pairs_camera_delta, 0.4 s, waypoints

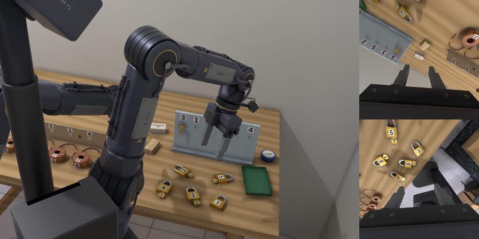R 92 83 1078, -29 90 34, 46 44 -77, 72. L -126 10 1193, 19 25 95, -96 24 13, 46. Camera 865, 7 -84 -54

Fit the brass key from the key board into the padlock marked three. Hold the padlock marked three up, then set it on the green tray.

R: position x=+4 y=+13 z=+8 rotation rx=+0.4 ry=-5.9 rz=-2.6 | L: position x=+25 y=+4 z=+15 rotation rx=+3.3 ry=+2.1 rz=+0.7
